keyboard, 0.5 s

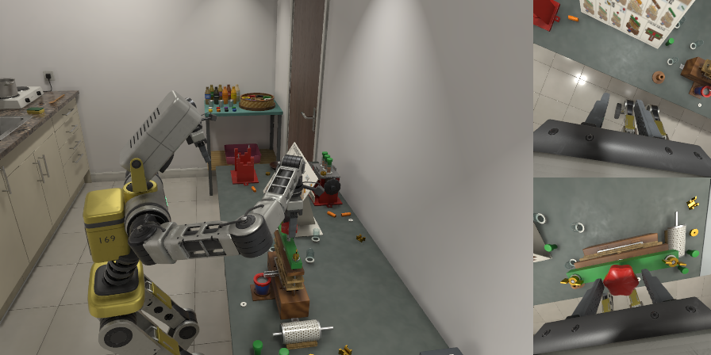R 82 655 1013, 0 100 0, 18 0 -98, 67. L -227 577 1387, 28 95 10, 33 0 -94, 44. Base. Camera 911, 1 43 90, 100 -2 0

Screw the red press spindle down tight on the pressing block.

R> q12 x5
